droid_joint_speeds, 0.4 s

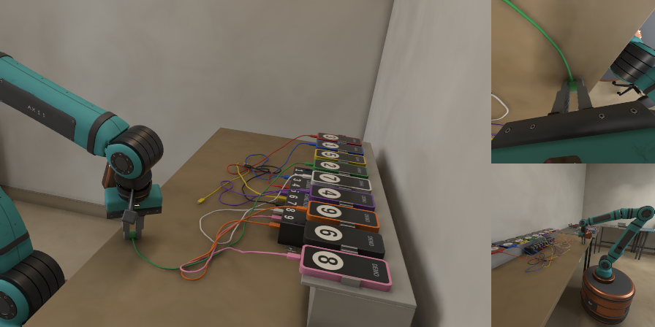R joints 18 -27 136 12 80 -131, 328 -39 16, -9 25 -97, -94 -33 0, 15. Camera 495 -807 513, 8 92 -37, 99 -5 10

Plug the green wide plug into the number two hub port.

[0.02, -0.08, -0.20, 0.03, 0.22, 0.32, 1.00]
